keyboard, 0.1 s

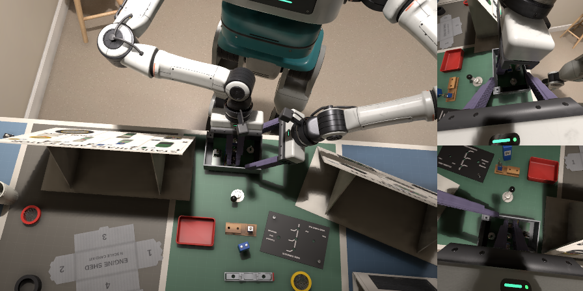R 39 981 347, -3 93 -38, -100 0 8, 12. L 90 967 370, -64 76 5, 8 0 100, 89. Base. Camera 1023, 0 93 37, 100 0 0

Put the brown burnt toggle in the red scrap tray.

R> r2 x12
